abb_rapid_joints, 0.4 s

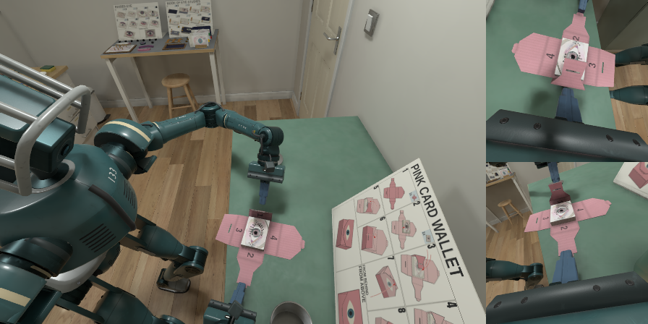R joints 71 51 -84 102 -52 41 -63, 459 -54 15, 4 87 -49, 100 -4 0, 0. L joints 75 57 -68 95 -70 81 -58, 474 208 54, -3 -54 -84, -100 6 -1, 0. Torso joints 268. Base. Camera 545 -242 680, -19 69 -70, 97 22 -6
T_ROB_R: MoveAbsJ [70.9,50.7,-84.5,101.9,-51.8,40.8,-63.4], vmax, fine, tool0;
T_ROB_R: g_MoveTo 0.0;
T_ROB_L: MoveAbsJ [74.6,57.1,-68.0,95.2,-69.9,81.3,-57.5], vmax, fine, tool0;
T_ROB_L: g_MoveTo 0.0;
Set_torso [267.5];
Set_base [0.0,0.0,0.0];

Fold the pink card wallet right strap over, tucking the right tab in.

T_ROB_R: MoveAbsJ [70.9,50.4,-85.0,101.6,-52.4,40.8,-63.0], vmax, fine, tool0;
T_ROB_R: g_MoveTo 0.1;
T_ROB_L: MoveAbsJ [74.6,55.4,-68.3,97.3,-71.3,79.6,-53.7], vmax, fine, tool0;
T_ROB_L: g_MoveTo 0.4;
Set_base [0.0,-0.1,0.0];
